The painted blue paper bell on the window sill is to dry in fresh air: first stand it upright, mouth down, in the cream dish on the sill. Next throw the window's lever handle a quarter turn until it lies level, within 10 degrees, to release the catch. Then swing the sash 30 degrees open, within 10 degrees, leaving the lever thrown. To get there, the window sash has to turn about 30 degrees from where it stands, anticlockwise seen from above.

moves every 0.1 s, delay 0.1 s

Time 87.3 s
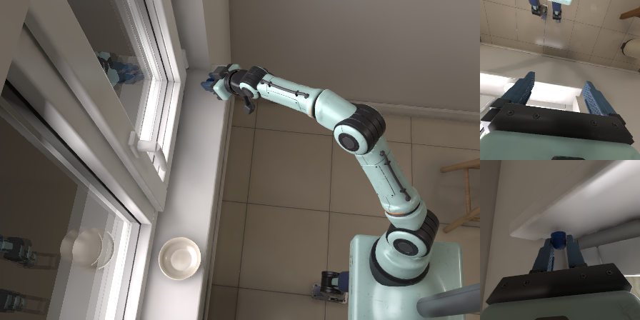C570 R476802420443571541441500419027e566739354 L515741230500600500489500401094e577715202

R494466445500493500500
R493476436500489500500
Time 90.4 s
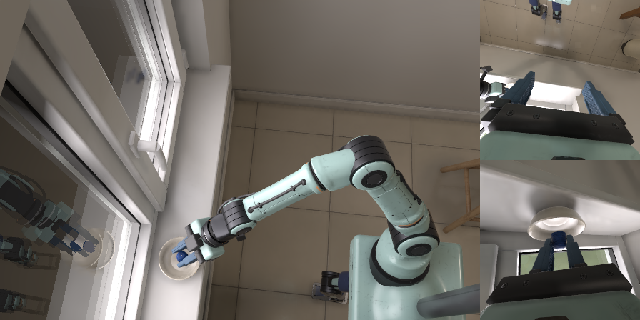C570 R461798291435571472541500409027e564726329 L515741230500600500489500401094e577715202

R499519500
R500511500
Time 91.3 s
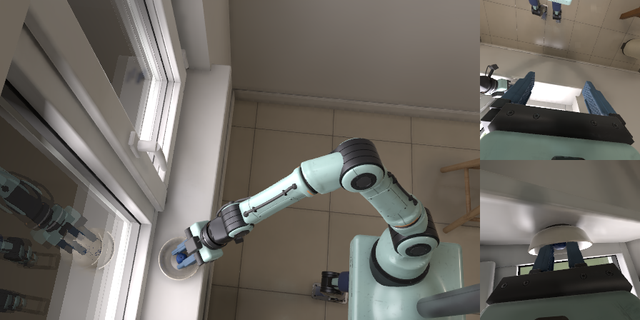C570 R460805291435571471541500409029e561729329 L515741230500600500489500401094e577715202

hold
hold
hold
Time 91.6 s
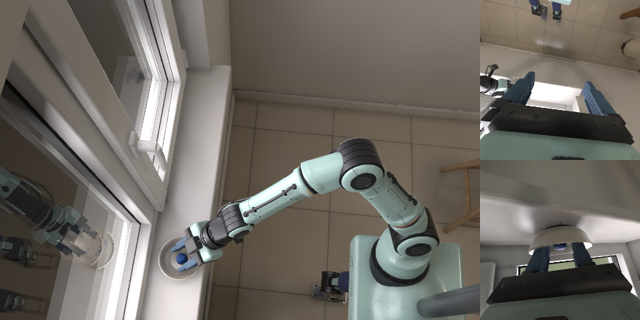C570 R460806291435571471541500409043e560729329 L515741230500600500489500401094e577715202

R503485502
R506470503
R509453507500502501500
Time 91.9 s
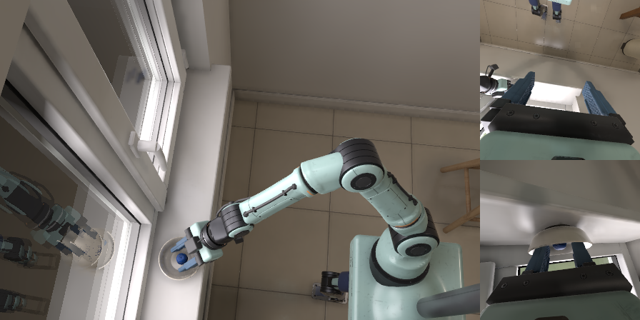C570 R460805291435571471541500409043e561729329 L515741230500600500489500401094e577715202

R511445510500503502503
R511439516499507505500
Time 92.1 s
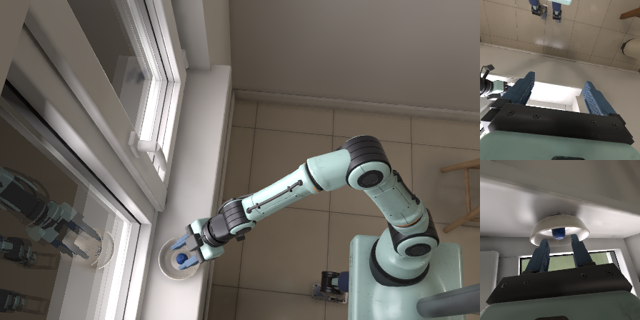C570 R461798292435570472540500408043e565726330 L515741230500600500489500401094e577715202

R510436521499511508500
R509434527499515510500
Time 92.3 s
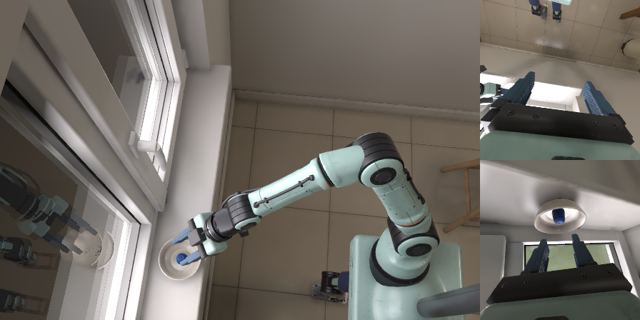C570 R463788295433569473538501407046e570723330 L515741230500600500489500401094e577715202

R509433530499518512503
R508432532499519513500
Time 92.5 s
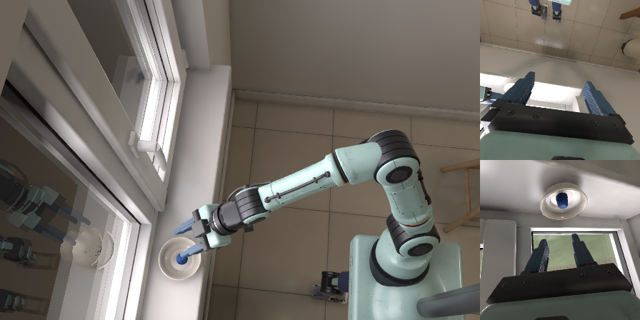C570 R465778299427565478530502405046e577719330 L515741230500600500489500401094e577715202

R509433532498519513500
R509433533498519513500
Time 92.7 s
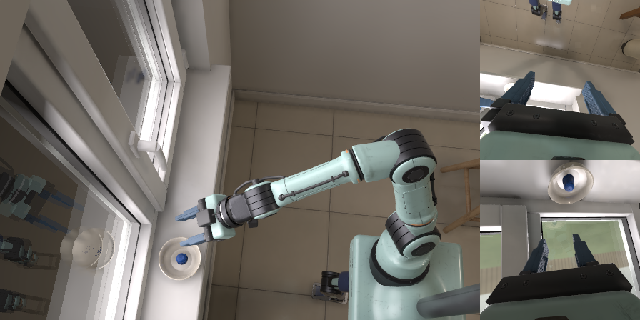C570 R466766304421560486520504402049e584717330 L515741230500600500489500401094e577715202

R509432533498519513504
R509432533499519513500
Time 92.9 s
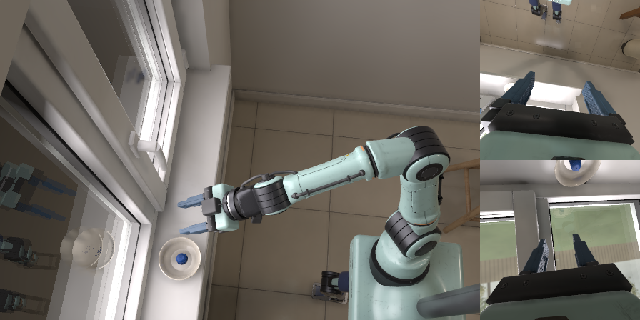C570 R467756309416554494509504400049e589715330 L515741230500600500489500401094e577715202

R509433533499518513500
R509439530499517512500
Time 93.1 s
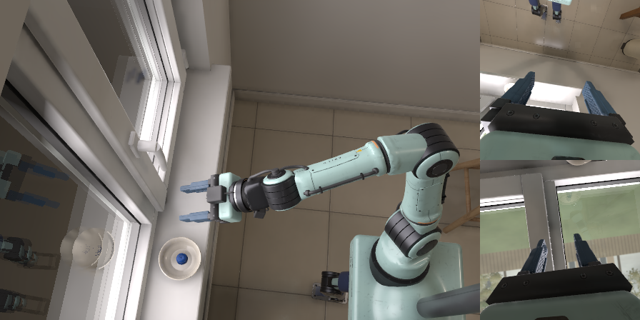C570 R469744314412547503498503400053e593715332 L515741230500600500489500401094e577715202

R508447526499515510500
R506461519499511508500
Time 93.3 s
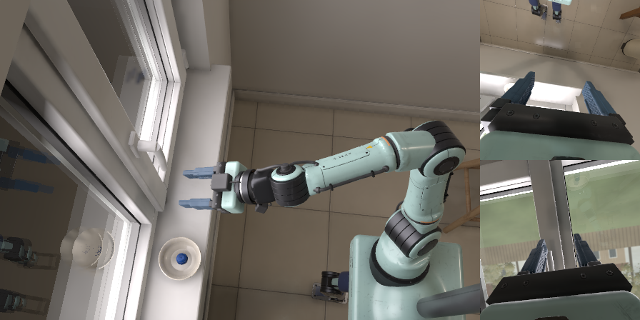C570 R471734320409541512488502401053e596715333 L515741230500600500489500401094e577715202

R504473512500507505500
R502486507500504503500
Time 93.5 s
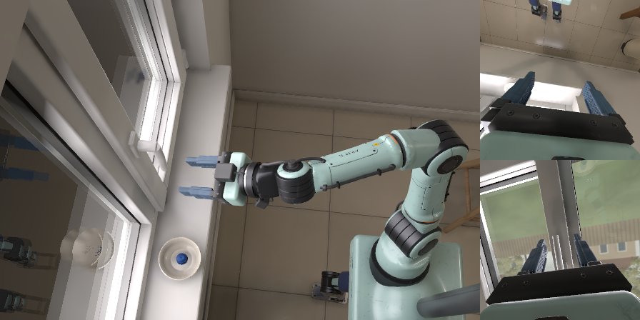C570 R472726323409537518481501402053e597715333 L515741230500600500489500401094e577715202

hold
hold
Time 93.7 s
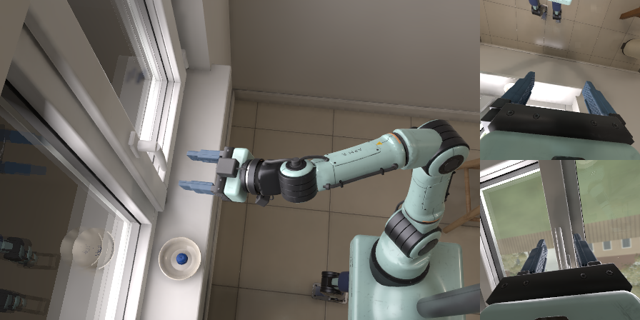C570 R472723325409535521478500402053e597715333 L515741230500600500489500401094e577715202

R500500500
hold
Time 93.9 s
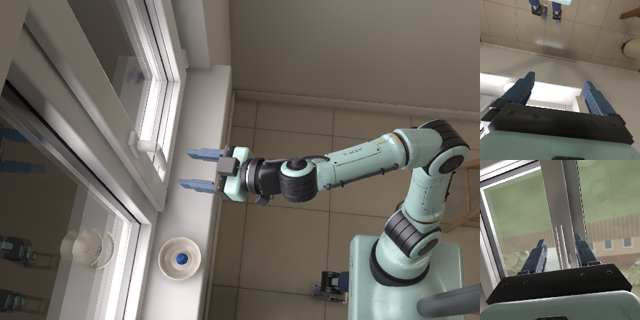C570 R472722325408534522477500403053e597715333 L515741230500600500489500401094e577715202

hold
R487505503500500500496
R473510507500500500490
R464514509
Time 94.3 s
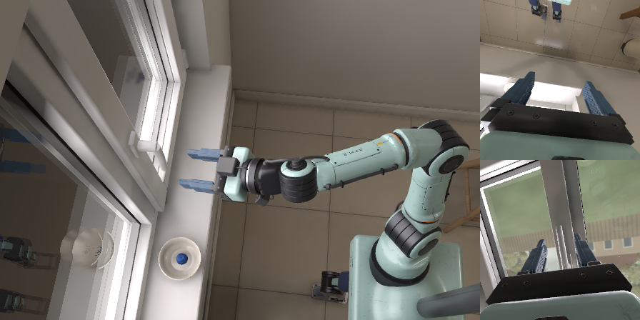C570 R472723325408534521477500403050e597715333 L515741230500600500489500401094e577715202

R463514509500500500495
R469512508
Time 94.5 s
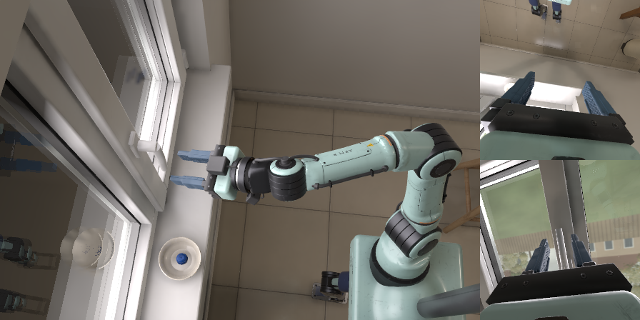C570 R466725327409534522477500403043e592715331 L515741230500600500489500401094e577715202

R476509507
R485506504
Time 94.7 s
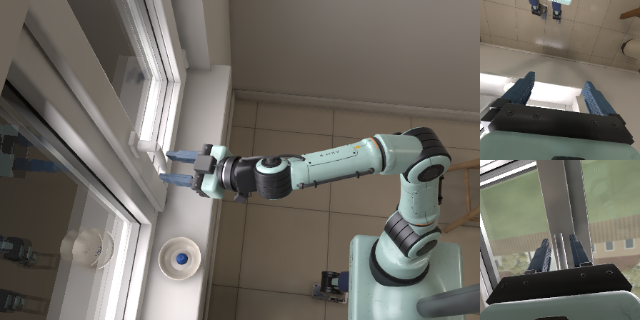C570 R460727328409534521477500403038e587716329 L515741230500600500489500401094e577715202

R492503502
hold
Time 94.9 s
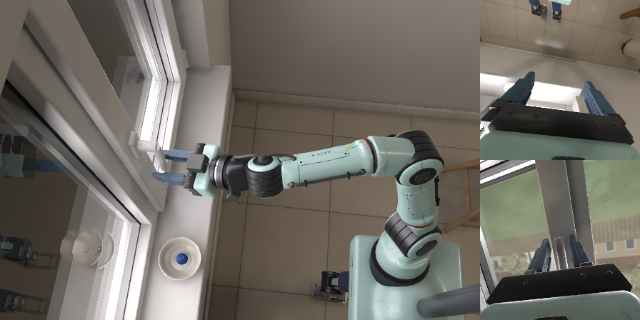C570 R457728329409534521477500403038e584716328 L515741230500600500489500401094e577715202

R499500500500500500462
hold
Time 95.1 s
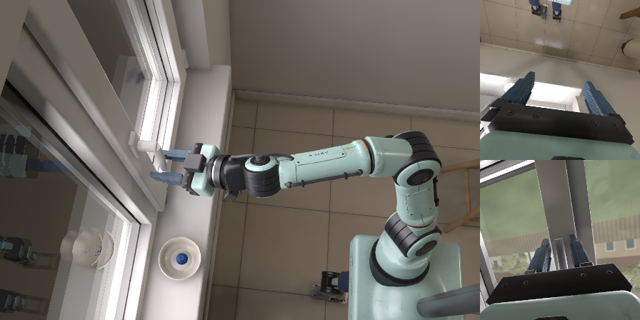C570 R456729329409534521477500403038e584716328 L515741230500600500489500401094e577715202

hold
hold
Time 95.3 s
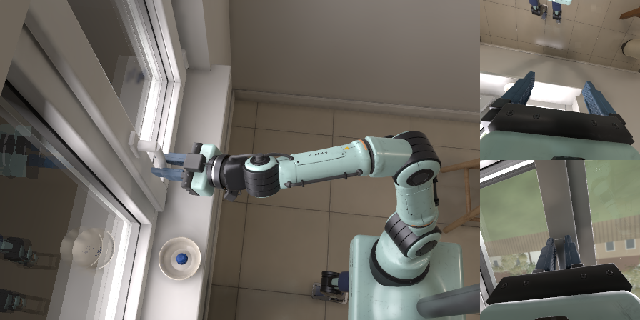C570 R456729329409534522477500403017e584716328 L515741230500600500489500401094e577715202

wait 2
R501499510508500499500
R502497519516500498500
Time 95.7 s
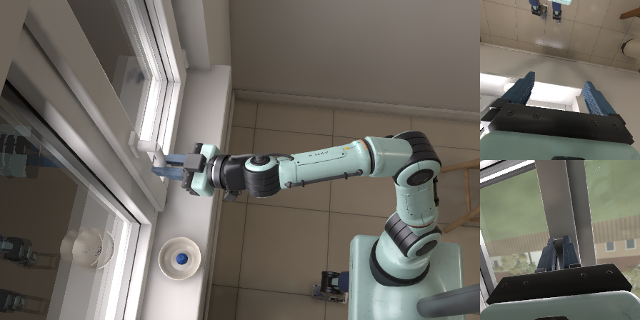C570 R456729329409534522477500403017e584716328 L515741230500600500489500401094e577715202

R503495528524500497500
R504493536530501496500
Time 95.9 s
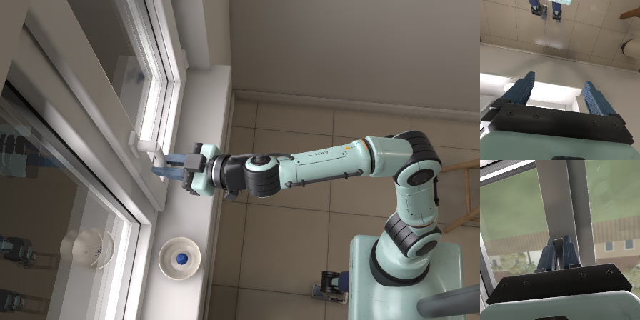C570 R456729329408534521478503402018e584716328 L515741230500600500489500401094e577715202

R504490540531502497500
R504487540531502497500
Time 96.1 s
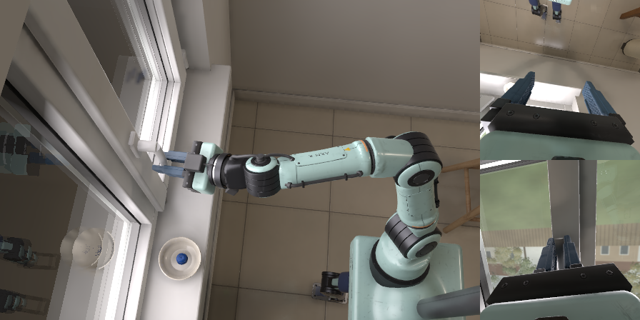C570 R457728332409532525479516403019e584716328 L515741229500600500489500401094e577715202

R504485538530503497500
R504482536529503497500
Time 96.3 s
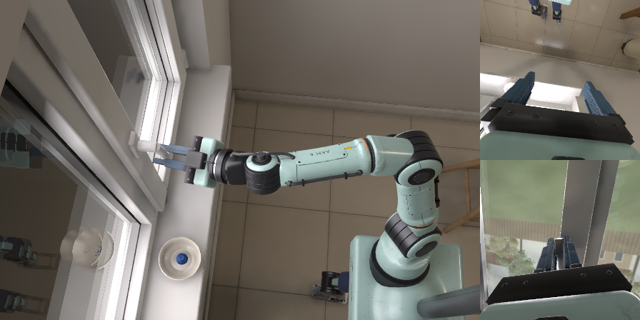C570 R457727336409529529481531407018e585716329 L515741230500600500489500401094e577715202

R504479534529503498500
R503477532529503498500
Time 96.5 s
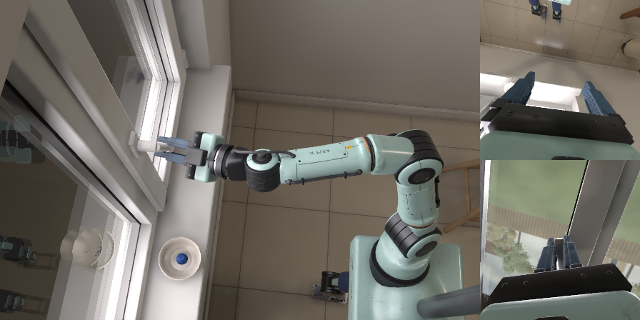C570 R457726340409526533481545413018e585716329 L515741230500600500489500401094e576715202

R503475530529502498500
R503473528529502498500
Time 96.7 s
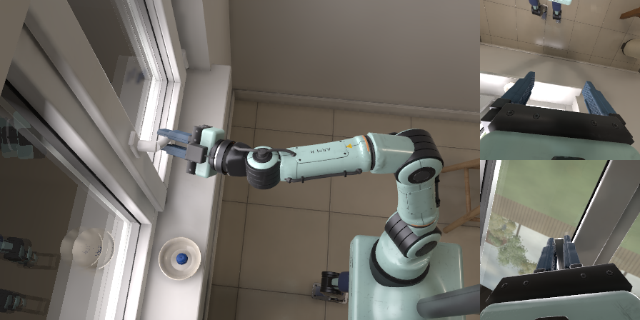C570 R458724344410523537482557420018e585716329 L515741230500600500489500401094e576715202

R503471525529502499500
R502470523530502499500
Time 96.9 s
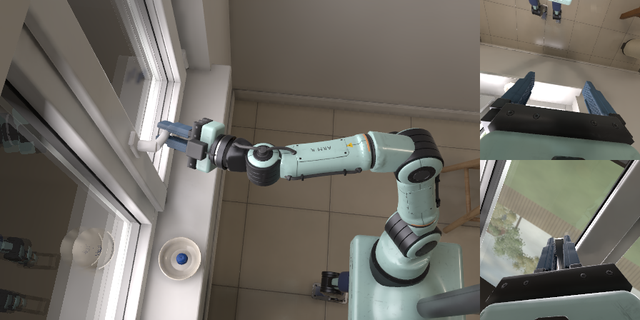C570 R458721347410519540483568429018e585716330 L515741230500600500489500401094e576715202

R502468520530502499500
R502467517530501499500
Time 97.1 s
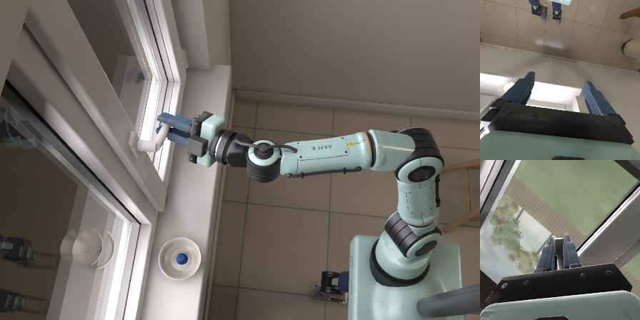C570 R458718350411514542484578439018e586716330 L515741230500600500489500401094e576715202

R501466514529501499500
R501466512529501499500
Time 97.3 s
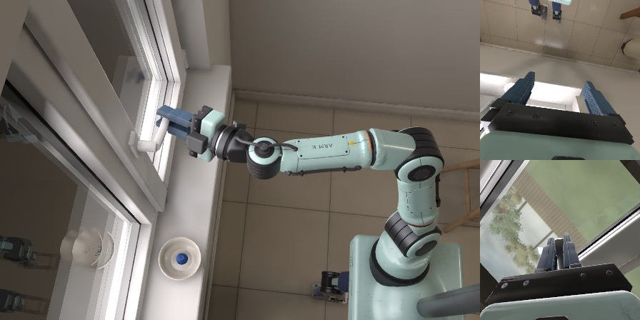C570 R459715352411509544485586452017e586716330 L515741230500600500489500401094e577715202

R501465509529501499500
R500465506530501499500
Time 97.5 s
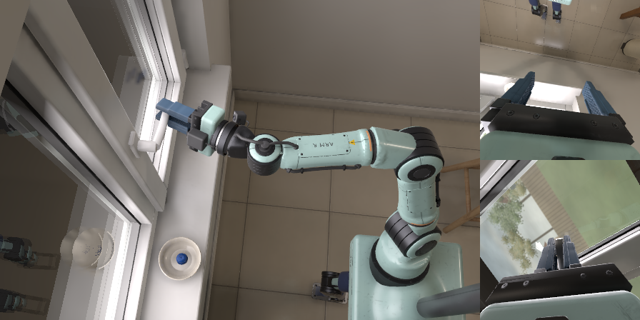C570 R459711354411504545486592464017e586716330 L515741230500600500489500401094e577715202

R500465503530500499500
R500466501528500499500
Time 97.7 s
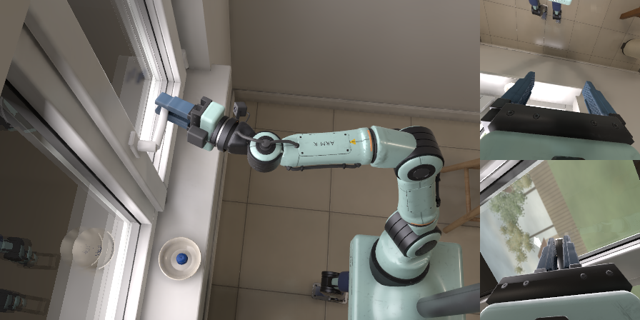C570 R459707355411499545488597478017e586716330 L515741230500600500489500401094e577715202

R500473499521500500500
R499476498514500501500
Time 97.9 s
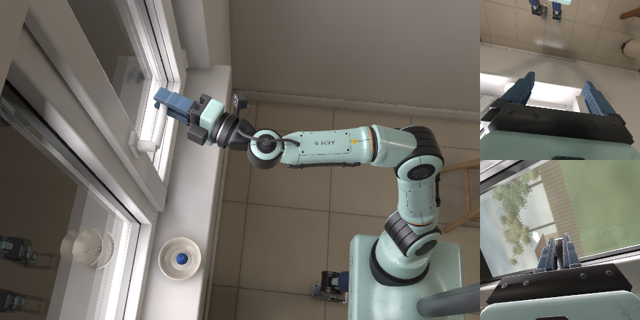C570 R459704356411494545490599492017e586716330 L515741230500600500489500401094e577715202

hold
hold
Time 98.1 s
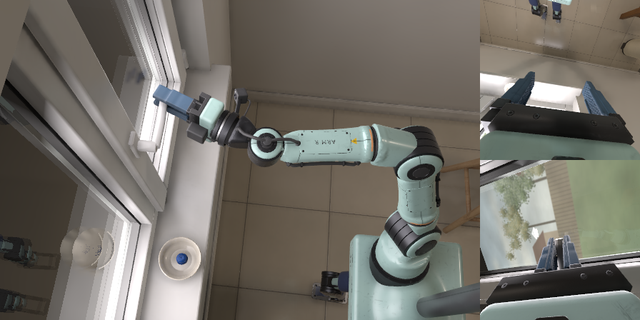C570 R459701356411492544490600499017e586716330 L515741231500600500489500401094e577715202

hold
hold
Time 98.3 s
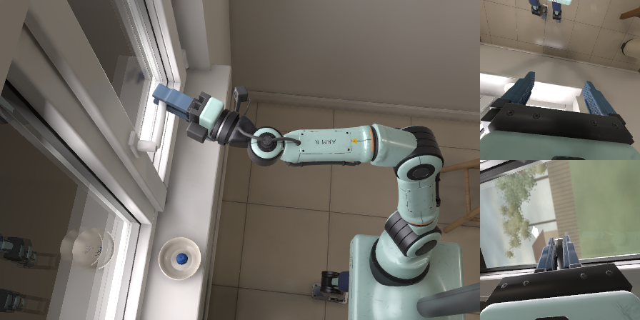C570 R459701356411491544491600502017e586716330 L515741231500600500489500401094e577715202

R503491498501499503500
R508494498500497503500
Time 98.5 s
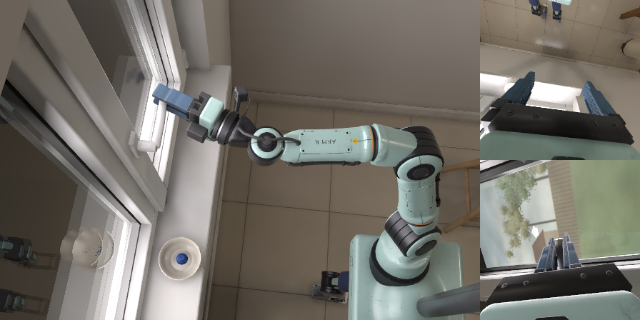C570 R459701356411491544491600502017e586716330 L515741231500600500489500401094e577715202

R517494499499493503500
R528495500500488502500
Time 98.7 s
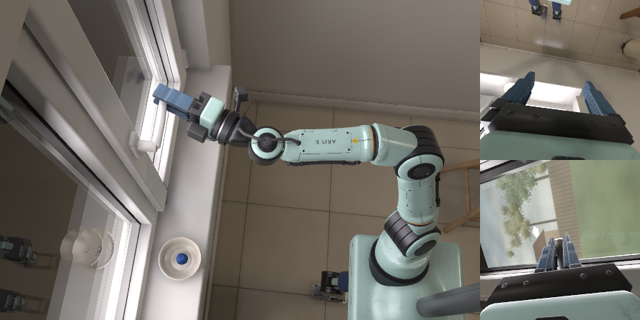C570 R459701356410490543490599501017e586716331 L514741230500600500489500401094e577715202

R540495501500484502500
R546495504500482501500
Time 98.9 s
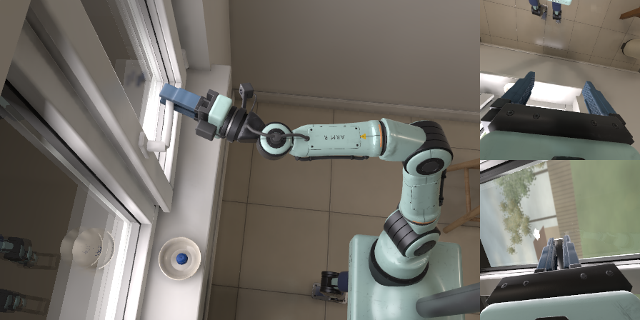C570 R464701356408490537489599500017e591716333 L514741230500600500489500401094e577715202

R549496506500481501500
R548496509500482501500
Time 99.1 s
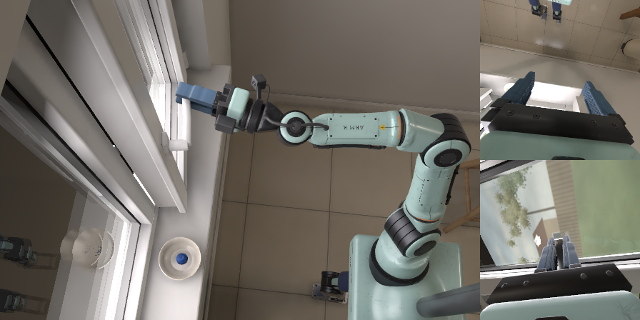C570 R471701357404489526489599499017e600716337 L515741230500600500489500401094e577715202

R546497512500482501500
R544497514500483501500
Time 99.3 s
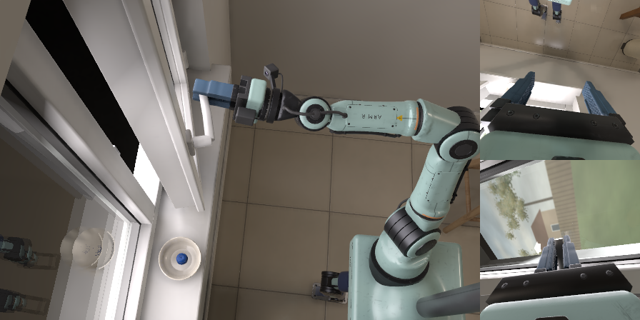C570 R479701359402490515489599498017e609717341 L514741230500600500489500401094e577715202

R539498514499485501500
R532498513499488501500e525519522
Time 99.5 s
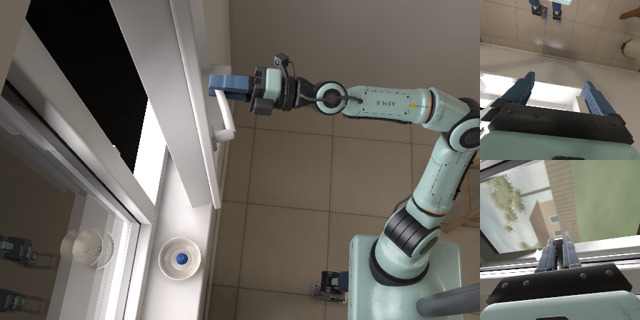C570 R486700361401489504489599497017e616721348 L515741230500600500489500401094e577715202

R523498510499492501500e517511511
R516498507500495500500e511505504
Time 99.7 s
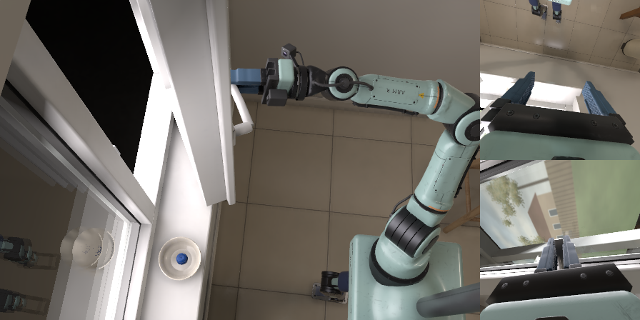C570 R491700363401489496489599496017e621726353 L515741230500600500489500401094e577715202

R509499504500497500500e506502500
Re503500499
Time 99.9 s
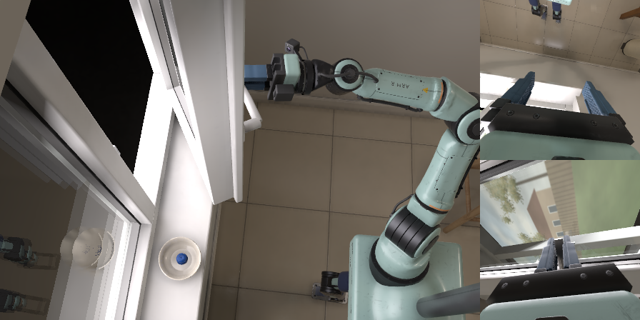C570 R494700365401489492489599495017e623727355 L515741230500600500489500401094e577715202

hold
hold
